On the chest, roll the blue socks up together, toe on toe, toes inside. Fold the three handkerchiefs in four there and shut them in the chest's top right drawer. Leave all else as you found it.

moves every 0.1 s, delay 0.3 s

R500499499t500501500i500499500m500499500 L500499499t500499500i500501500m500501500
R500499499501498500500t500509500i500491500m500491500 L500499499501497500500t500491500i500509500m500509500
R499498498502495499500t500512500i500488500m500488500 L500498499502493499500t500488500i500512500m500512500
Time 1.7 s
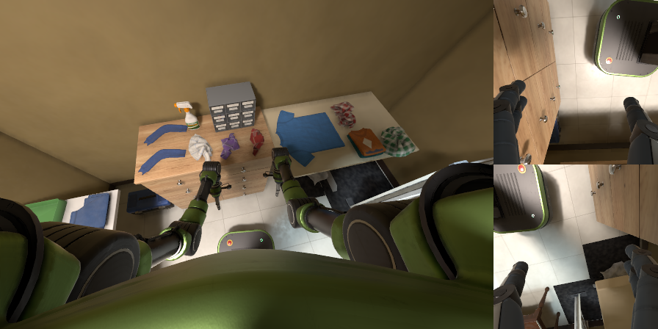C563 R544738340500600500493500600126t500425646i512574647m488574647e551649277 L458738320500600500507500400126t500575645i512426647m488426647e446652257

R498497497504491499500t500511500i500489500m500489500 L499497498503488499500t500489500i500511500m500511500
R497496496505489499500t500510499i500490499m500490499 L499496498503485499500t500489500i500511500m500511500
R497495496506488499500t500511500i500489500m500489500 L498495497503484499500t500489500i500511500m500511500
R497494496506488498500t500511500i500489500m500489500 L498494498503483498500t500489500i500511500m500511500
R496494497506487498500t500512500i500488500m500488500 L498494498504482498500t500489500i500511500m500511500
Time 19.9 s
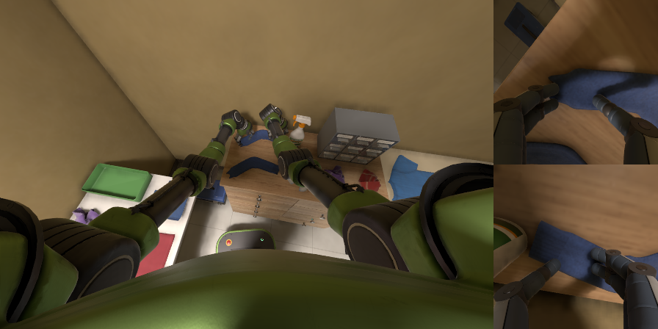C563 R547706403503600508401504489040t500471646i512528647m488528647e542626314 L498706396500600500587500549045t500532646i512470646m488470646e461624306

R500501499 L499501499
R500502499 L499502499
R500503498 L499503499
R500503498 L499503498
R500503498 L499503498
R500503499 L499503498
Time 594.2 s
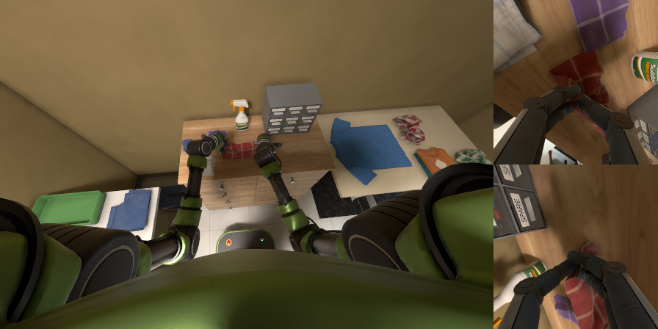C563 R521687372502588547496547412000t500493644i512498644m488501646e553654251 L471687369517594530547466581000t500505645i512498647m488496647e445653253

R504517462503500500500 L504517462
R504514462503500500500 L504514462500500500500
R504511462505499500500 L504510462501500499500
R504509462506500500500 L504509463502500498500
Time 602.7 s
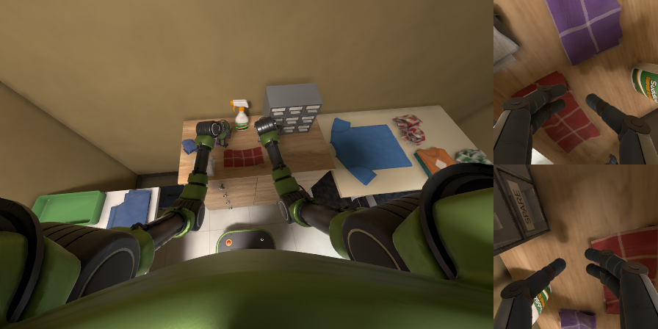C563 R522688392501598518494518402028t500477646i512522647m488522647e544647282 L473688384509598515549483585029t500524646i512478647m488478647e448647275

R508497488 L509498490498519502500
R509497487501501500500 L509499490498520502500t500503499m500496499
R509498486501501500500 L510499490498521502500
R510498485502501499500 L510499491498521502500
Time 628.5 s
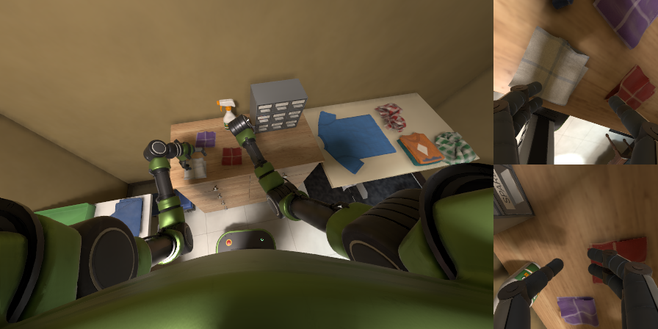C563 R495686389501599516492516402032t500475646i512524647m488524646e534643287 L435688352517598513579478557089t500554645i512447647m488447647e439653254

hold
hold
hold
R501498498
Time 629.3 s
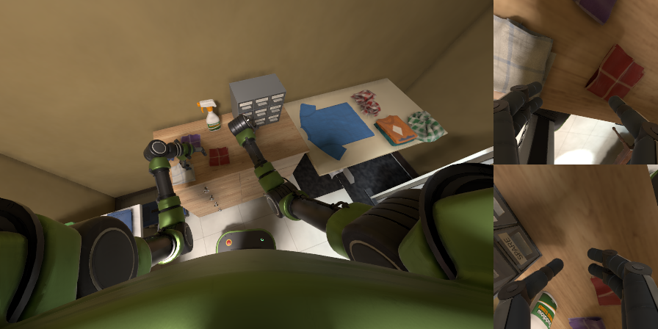C563 R495686389501599516492516402032t500475646i512524647m488524646e534643287 L434688352517598513579478557089t500554645i512447647m488447647e439653254

R506499495499505501500t500496500i500504500m500504500 L502499501t500495500i500504500m500503499
R512499490498511501500t500488500i500513500m500513500 L504499502t500489500i500511500m500510499
R518499486497515501500t500487500i500513500m500514500 L505499503499500501500t500498500i500501500m500499500
R520499484496517501500i500510500m500510500 L506499503t500493500i500505500m500505500
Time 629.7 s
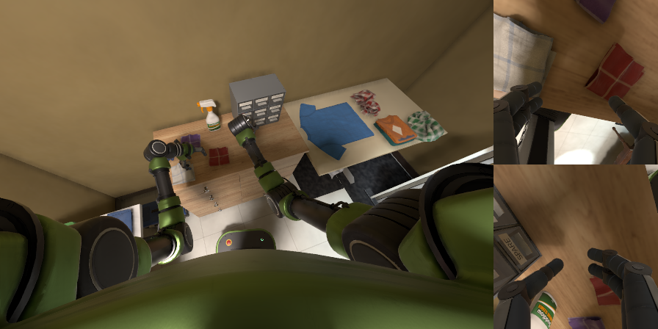C563 R495685389501599516492516402032t500475646i512524647m488524646e533643287 L434688353517598513579478557089t500554645i512447647m488447647e439653255

R520499484496518502500 L506499504499501501500t500496500i500503500m500504500
R520499484495519502500 L506499504m500505500
R520500484495520502500 L506499505500501501500i500501500m500501500
R520499484495520502500 L507499505t500489499i500508500m500508500
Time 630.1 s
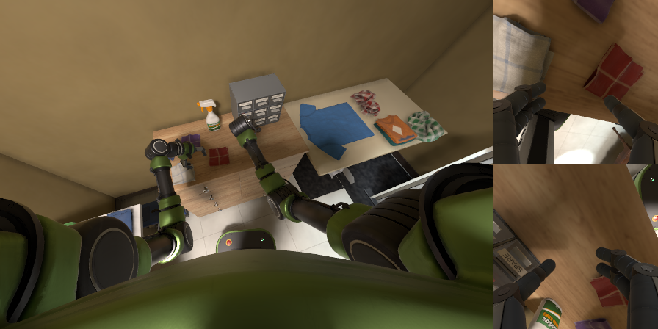C563 R499685386502599513479513403056t500463646i512536647m488536646e534644286 L435688354517598512579479558078t500547645i512453647m488451647e439653256

R521500483495520501500 L507499505499500502500t500499500i500502500m500502500
R521499483495520501500 L507499505t500502500
R521499483495521502500 L507499505
R522499483495522502500 L507499505499501501500
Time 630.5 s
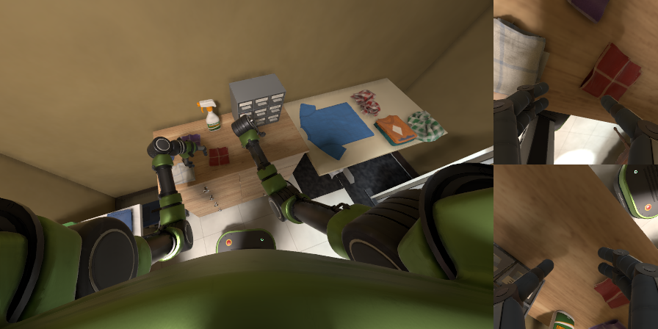C563 R505686381501600507459507409059t500461646i512538647m488538646e536645284 L437688355516598512580480557067t500541645i512457647m488457647e439652257

R522500483496522503500 L508499506
R522500482496522504500 L508499506499501502500
R522502482497523505500 L508499506499501502500
R522502482497523505500 L508499506499501502500
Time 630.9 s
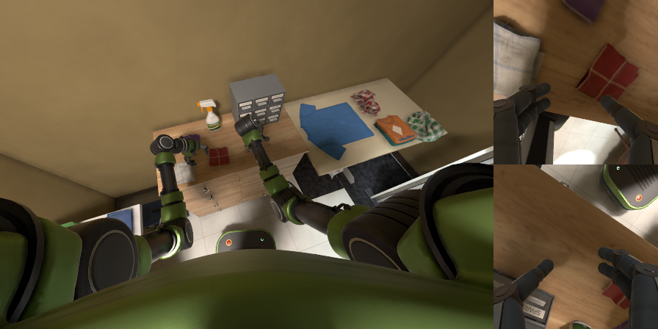C563 R511685376501600503442503419059t500461646i512538647m488538646e537646284 L439688357515598511580482557067t500542645i512458647m488458647e439652259

R522503482497523505500 L508500506
R522504482497523505500 L508500507499501502500
R522505481497524505500 L508501507
R522506481497524505500 L509500507499501502500
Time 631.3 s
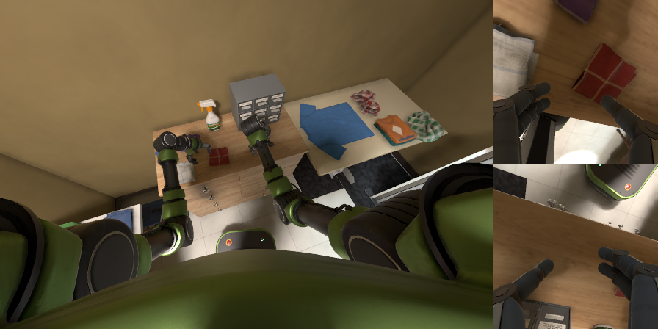C563 R518686370495600499422496438059t500461646i512538647m488538646e540647282 L441688359513599509581484556067t500543645i512458647m488458647e439652261

R522507482497525506500 L509501507
R522508482497525506500 L509500508499501502500
R521508482497525506500 L509501508499501502500
R520509482497525506500 L509501508499501502500
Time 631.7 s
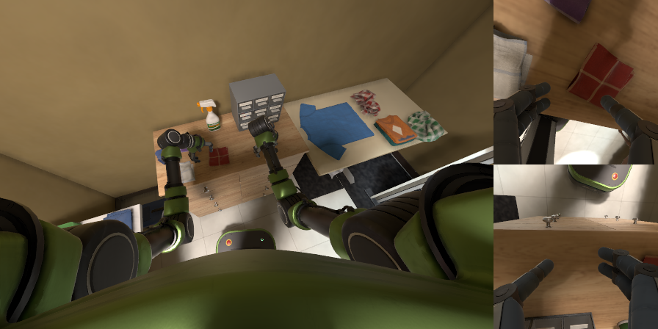C563 R524687365490599498410490457059t500461646i512538647m488538646e543648279 L443688361511599508582486556067t500543645i512458647m488458647e439651264

R519510482498524507500 L510501508499501502500
R519511483500524508500 L510501508499501502500
R518513483501523510500 L511502509499502502500
R518516482503523511500 L511503509
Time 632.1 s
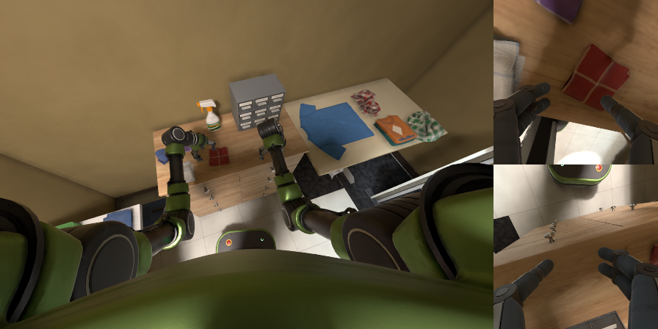C563 R531690359482598499403482487059t500461646i512538647m488538646e546650276 L446689364509599506583489555067t500543645i512458647m488458647e440650267

R518519482503523512500 L511502510499501502500
R517521482504523512500 L512503510499501502500
R517522483504523512500 L512504510499501502500
R516524484504523512500 L511504510499501502500
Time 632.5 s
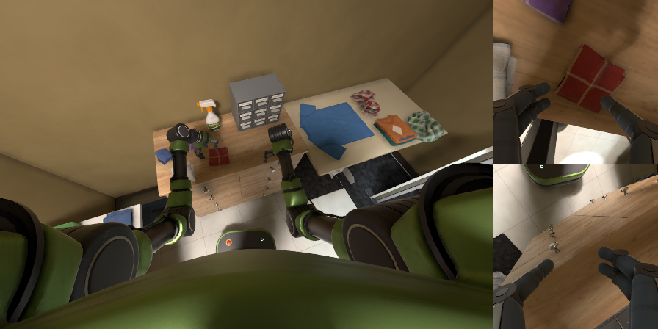C563 R536694354473596505405472512059t500461646i512538647m488538646e550651269 L450690367507600505584491554067t500543645i512458647m488458647e440649270

R514524485504522512500 L510504509499501502500
R512525487504522512500 L509505508499501502500
R511524488506521511500 L507505507499501502500
R510523490509520509500 L506506506499501502500
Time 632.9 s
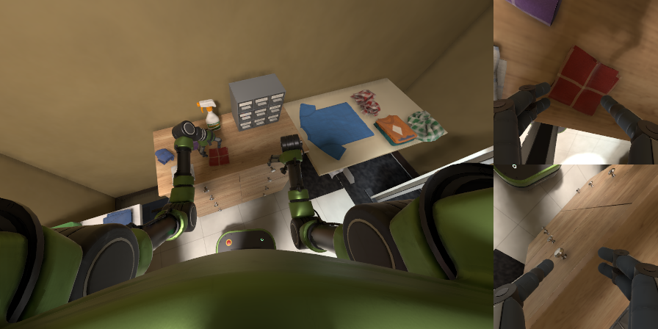C563 R541701349463591518415459533059t500461646i512538647m488538646e553653260 L453691371505600504585494553067t500543645i512458647m488458647e441648274

R508523491513519507500 L505506504
R507523492516517506500 L504508503499501501500
R507523492517516505500 L503508502
R506522492518516505500 L503509502499501501500
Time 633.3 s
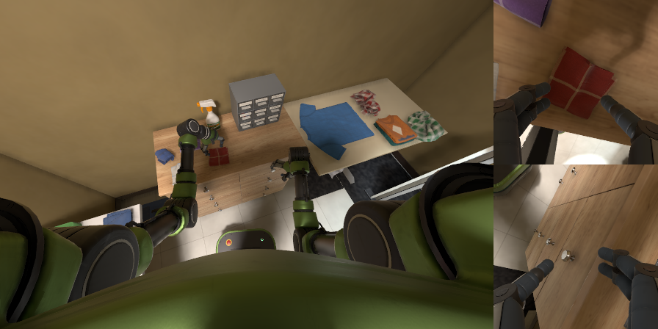C563 R545709346458585532430447549059t500461646i512538647m488538646e554654250 L455693373503600502585496552067t500543645i512458647m488458647e442647277

R506522493518516504500 L503509502
R505522494518516504500 L503510502500501501500
R504522495518515504500 L502510501500501501500
R502521495517514504500 L502510501
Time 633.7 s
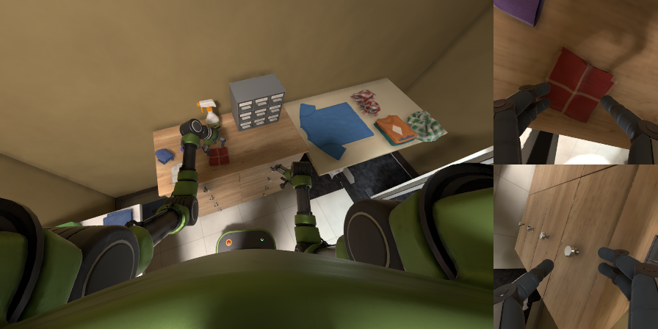C563 R547716345461575554443435550059t500461646i512538647m488538646e553653238 L457696375502600501586498551067t500543645i512458647m488458647e443646279

R501521496517513506500 L501509500
R500520497516511509500 L501508500500500501500
R500519499515508512500 L500508499
R499519501514506514500 L500508499
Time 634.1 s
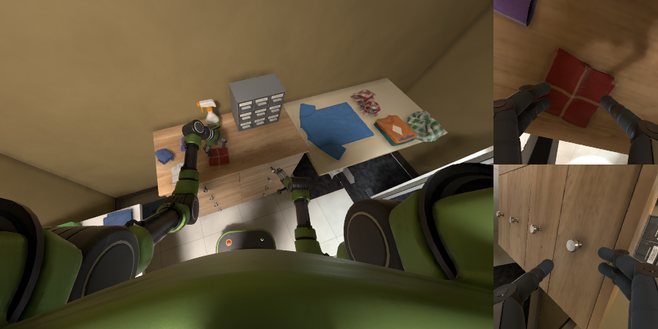C563 R549723344469561573454423545059t500461646i512538647m488538646e552652228 L457699375501600500586499550067t500543645i512458647m488458647e443646280

R499518504513505514500 L500507499
R499517506513504514500 L500507499
R498516507513504514500 L500507499
R498516508512504514500 L500507499
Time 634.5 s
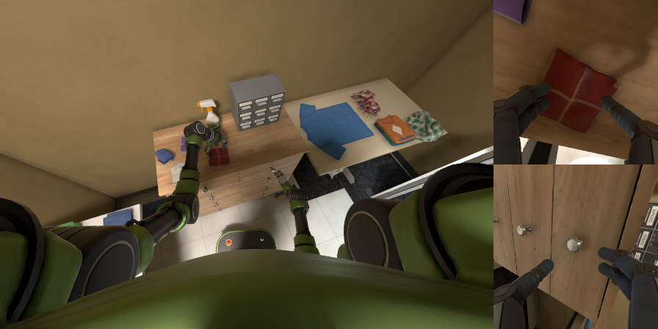C563 R549729344470545585468412535059t500461646i512538647m488538646e551651226 L458702376500600500586500550067t500543645i512458647m488458647e443645280

R497515509512503514500 L500506499
R498514509511503513500 L500505499
R499510506508503509500 L500504499
hold
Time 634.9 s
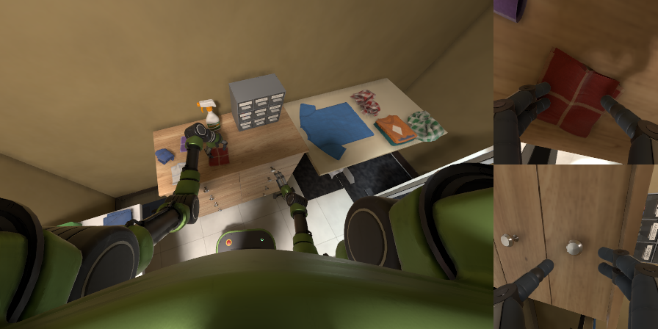C563 R548734346469527591484404523059t500461646i512538647m488538646e550652230 L458704376500600500586500550067t500543645i512458647m488458647e443645280

hold
R500500500
hold
hold
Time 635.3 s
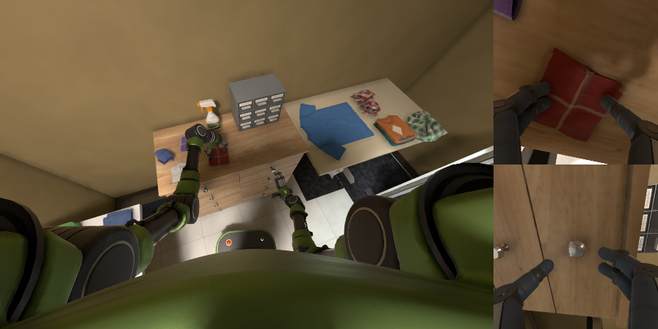C563 R547738349469515594495401514059t500461646i512538647m488538646e551653237 L458706375500600500586500550067t500543645i512458647m488458647e443645280

hold
L500500500
L500501499
L499501499
L499502499
L500502499
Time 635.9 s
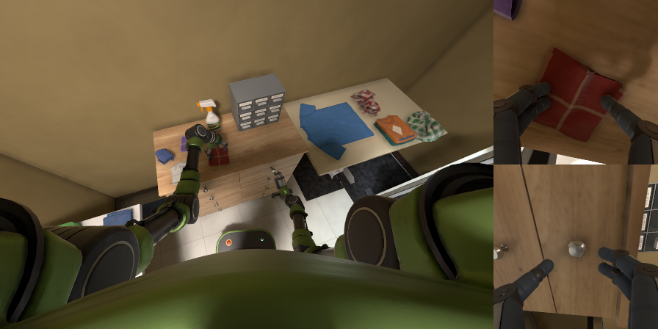C563 R547738349469514594496401514059t500461646i512538647m488538646e551653237 L458706376500600500586500550067t500543645i512458647m488458647e443645280

L500502499
hold
hold
hold
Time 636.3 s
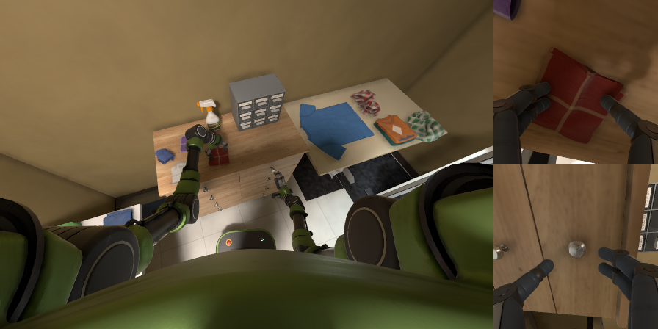C563 R547738349469514594496401514059t500461646i512538647m488538646e551653238 L458707376500600500586500550067t500543645i512458647m488458647e443645280

L500500499
L500501499
hold
L500502499
hold
hold
L500501499
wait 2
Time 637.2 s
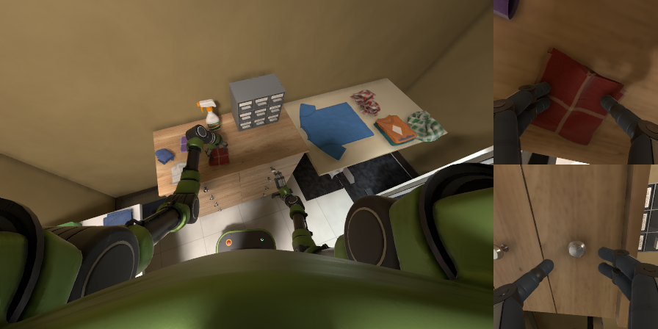C563 R547738349469514594496401514059t500461646i512538647m488538646e551653238 L458708376500600500586500551068t500543645i512458647m488458647e443645281

R499500502 L500501494500499499500m500501500
R498500506501500501500 L501501489500498499500
R497501509 L501501484500497499500
R497501510502500501500 L502501481500496500500
R496502511 L502501479500495500500
R496502511502500501500 L503501478500495499500
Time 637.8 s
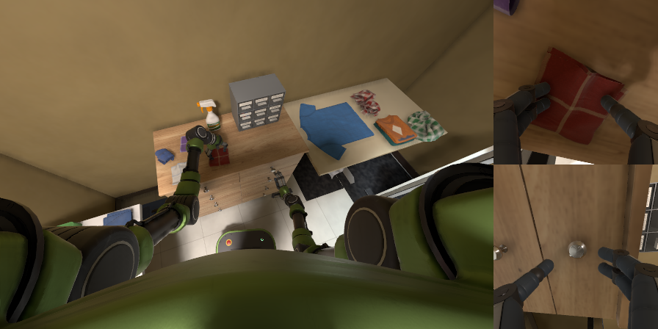C563 R547738350469514594496401513059t500461646i512538647m488538646e551653238 L458707374500600500586500552067t500543645i512458647m488458646e443646279

R496502511501500502500 L503501477500494499500
R496501512501500502500 L503501477500494499500m500499500
R496501512501500502500 L503501477500494499500
R496501512 L504501477500495499500
